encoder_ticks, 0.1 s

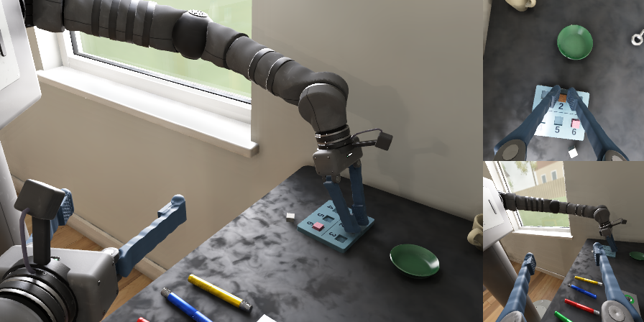R joints -1 41 19 115 -87 104 -94, 387 -249 259, 9 99 -13, 100 -9 3, 124. L joints 76 13 -91 54 -118 66 -14, 733 41 32, 31 -24 -92, -62 -78 0, 15. Camera 554 -656 553, -5 87 -49, 100 6 0
2034,2512,2268,3354,1053,3237,976,124,2915,2201,1018,2665,703,2797,1889,15

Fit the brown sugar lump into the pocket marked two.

2034,2512,2269,3354,1053,3237,976,124,2911,2199,1018,2662,703,2793,1888,11
